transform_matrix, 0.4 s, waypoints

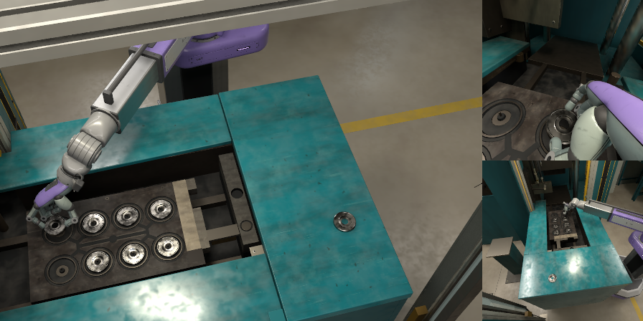R 648 -566 135, 47 -6 -88, -19 -98 -3, 24, tips 17 17 108, 17 79 106, 7 33 71, -8 29 65, -17 31 58. Base. Camera 1486 -364 1475, -54 19 -82, 32 95 1
matrix: 0.861 -0.190 0.472 0.648 -0.181 -0.981 -0.065 -0.566 0.475 -0.030 -0.879 0.135; gripper: 0.024; thumb: 0.017 0.017 0.108; index: 0.017 0.079 0.106; middle: 0.007 0.033 0.071; ring: -0.008 0.029 0.065; little: -0.017 0.031 0.058
base: 0.000 0.000 0.000

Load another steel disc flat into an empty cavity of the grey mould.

matrix: 0.861 -0.190 0.472 0.648 -0.181 -0.981 -0.065 -0.564 0.475 -0.030 -0.879 0.133; gripper: 0.009; thumb: 0.018 0.038 0.101; index: 0.020 0.058 0.098; ring: -0.008 0.030 0.064; little: -0.016 0.031 0.058
